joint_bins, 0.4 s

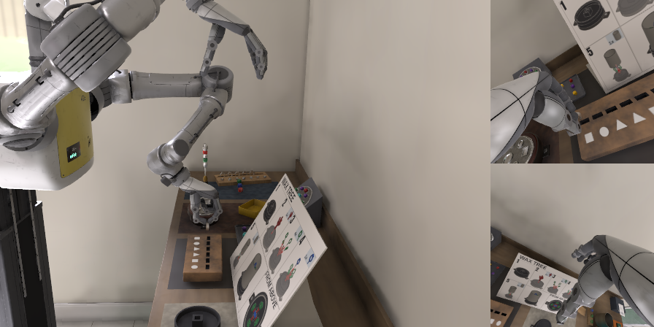R joints 105 64 -53 97 -94 101 -125, 557 -155 1358, 0 0 -100, 100 0 0, 104, tips 9 -10 133, 25 112 135, 7 113 135, -11 113 131. L joints 88 36 -103 128 -142 89 -45, 469 72 881, 10 -6 -99, -97 -22 -9, 0, tips 18 -42 123, 19 -60 124, 7 -47 77, -11 -44 68. Torso joints 740. Base. Camera 642 -1147 1468, -5 95 -31, 100 6 2

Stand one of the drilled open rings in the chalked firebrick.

128 128 128 128 128 128 128 255 128 128 128 128 128 128 128 128 128 128 128 128 126 127 127 126 126 127 128 0 128 128 128 128 128 128 128 128 128 128 128 128 128 128 128 128
